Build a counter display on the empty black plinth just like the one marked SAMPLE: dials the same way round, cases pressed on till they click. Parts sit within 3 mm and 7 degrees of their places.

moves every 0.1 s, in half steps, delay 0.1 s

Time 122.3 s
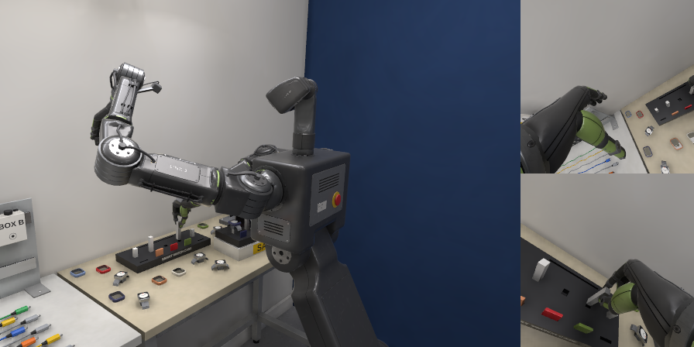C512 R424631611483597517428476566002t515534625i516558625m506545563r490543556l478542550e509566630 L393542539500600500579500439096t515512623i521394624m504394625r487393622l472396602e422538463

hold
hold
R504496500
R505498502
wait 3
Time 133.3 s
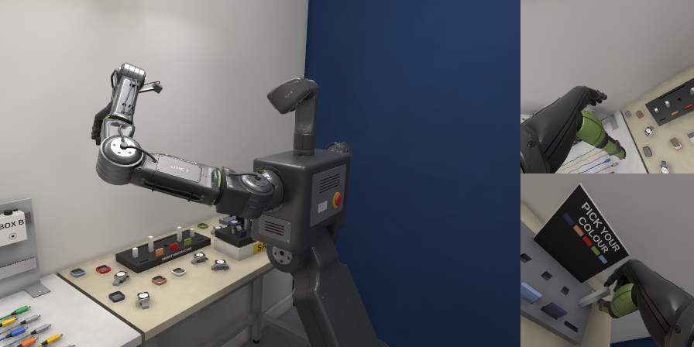C512 R506634719489592538421469553012t515528625i515566626m507543574r490540566l478539560e585564646 L394542540500600500579500439096t515512623i521394624m504394625r487393622l472396602e422538463

Rt500505500i501493500
Rt500505500i501493500
Rt500505500i501494500
Rt500503499i500496499
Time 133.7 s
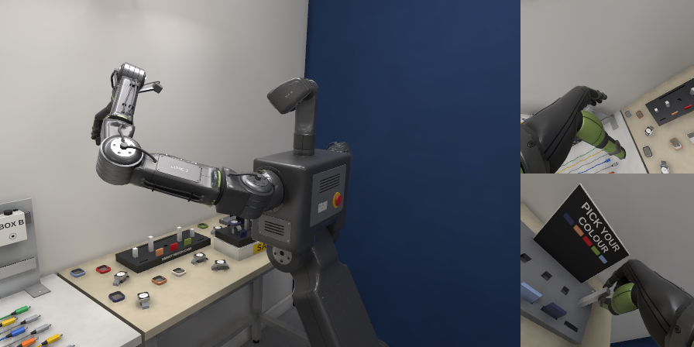C512 R506634719489592538421469553004t515533625i516559627m507543574r490540566l478539560e585564646 L394542540500600500579500439096t515512623i521394624m504394625r487393622l472396602e422538463

Rt501509497i502490496m500500498r500500498l501501498
Rt502515494i503485493m500500497r500500497
Rt502517494i503485494m500500497l501501497
Rt502517494i502485494m500500497r500500497
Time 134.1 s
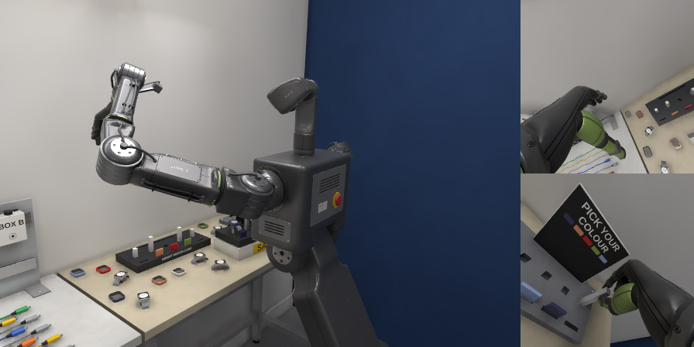C512 R507634719489592538421469553002t515534624i517558625m507543571r490540564l479540557e585564646 L394542540500600500579500439096t515512623i521394624m504394625r487393622l472396602e422538463

Rm500500497r500500497l500500498
Rm500500497r500500497l500500498
Rm500500497r500500497l500500498
R499490498
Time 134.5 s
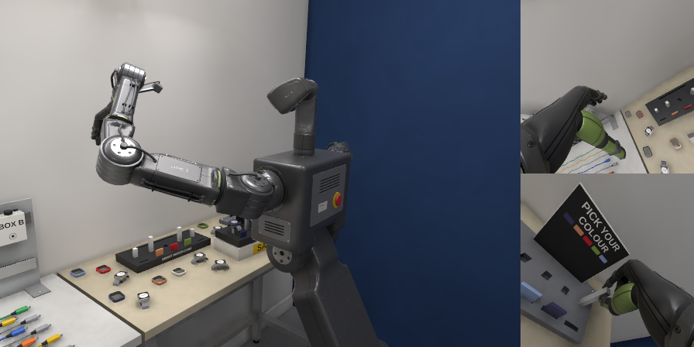C512 R506634719489592538421469553002t515534624i517558625m507544568r490540560l479540555e585564646 L394542540500600500579500439096t515512623i521394624m504394625r487393622l472396602e422538463

R499480498t503516495m500500497r500501497l500501498
R500464496
R499448494m500500497l500501498
R494438489
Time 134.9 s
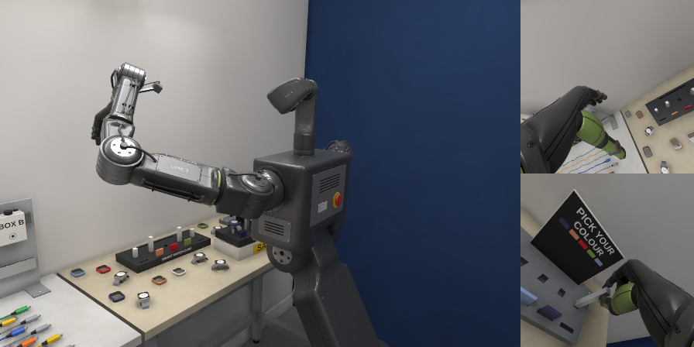C512 R506627719489592538421469553002t515534624i517558625m507544565r490541557l478541552e587561646 L394542540500600500579500439096t515512623i521394624m504394625r487393622l472396602e422538463

R488436481m500501498r500501499l500501498
R479438468499502498500
R467442454
R459448443500504500500i502485495r500501499
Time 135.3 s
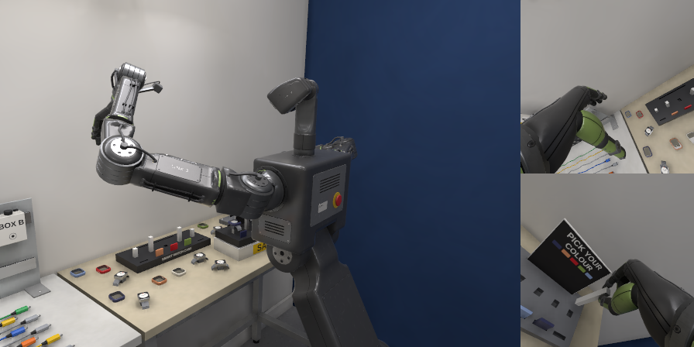C512 R502615713490592538421469554003t515534624i517558625m507545563r490542556l478542551e590558645 L394542540500600500579500439096t515512623i521394624m504394625r487393622l472396602e422538463

R449456432e488486504
R442464422499504498500e477482508
R436470416e463478510
R434478412499504498500
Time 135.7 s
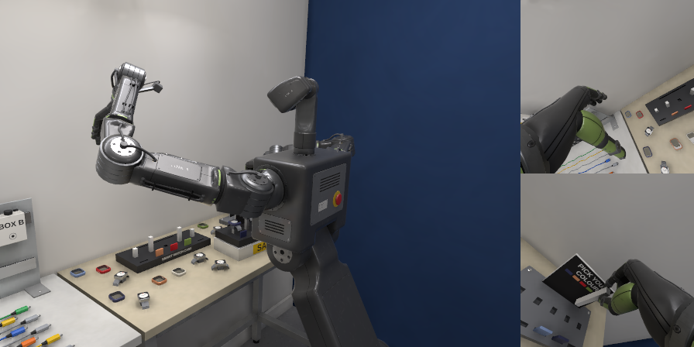C512 R490607697491592538423470556003t515534624i517557626m507545563r490543556l478542550e586555646 L394542540500600500579500439096t515512623i521394624m504394625r487393622l472396602e422538463

R432482409
R431488407500504500500
R432492409499504498500
R432494409499504498500
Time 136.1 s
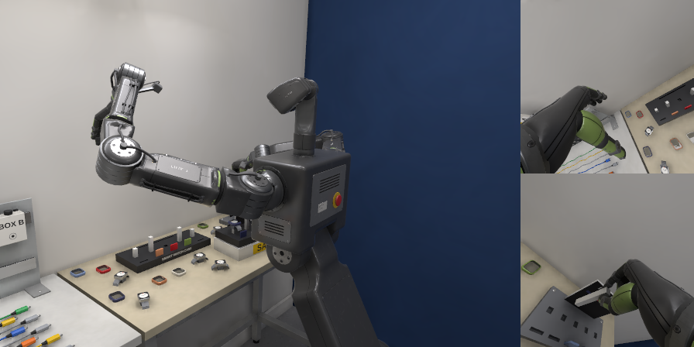C512 R475605678493592538424470558003t515534624i517557626m507545563r490543556l478542550e573552649 L394542539500600500579500439096t515512623i521394624m504394625r487393622l472396602e422538463

R431496407499504498500e407478503
R431498407499506498500
R432498409499506498500t504517494
R434500408499504498500
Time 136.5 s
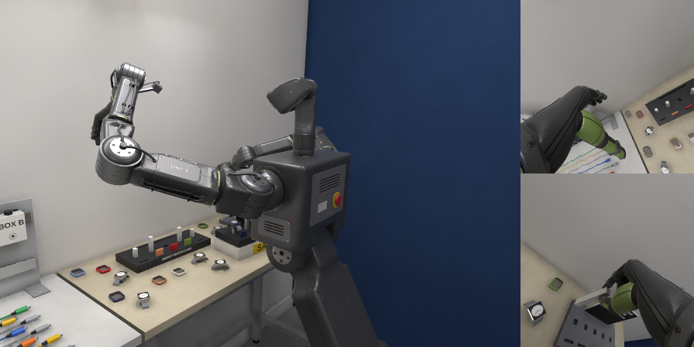C512 R460605659495593537427471562003t516534624i517557626m507545563r490543556l478542550e552548648 L394542539500600500579500439096t515512623i521394624m504394625r487393622l472396602e422538463

R432498409499504498500
R432498409497504499500
R433496411500504500500
R433498411500504500500
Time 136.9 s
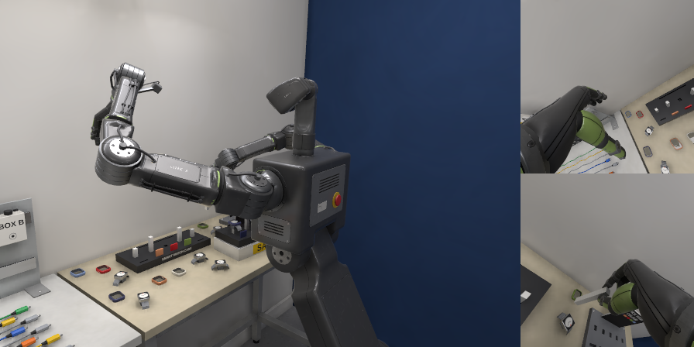C512 R445604640497593537428472564003t517534624i517558626m507545563r490543556l478542550e530546642 L393542539500600500579500439096t515512623i521394624m504394625r487393622l472396602e422538463

R433500411500504500500
R433504411498504501500
R435508410500504500500t501516495
R437514413500504500500
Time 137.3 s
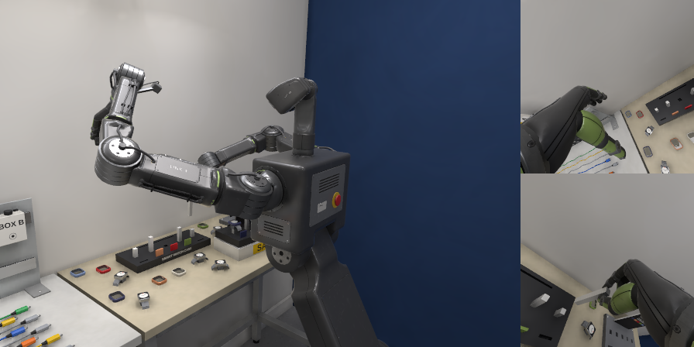C512 R430606620499593537430473566003t517534624i517558626m507545563r490543556l478542550e510548629 L393542539500600500579500439096t515512623i521394624m504394625r487393622l472396602e422538463

R438520415498504501500
R444530423
R452538435500502500500e445548434
R464542453500502500500e460562449
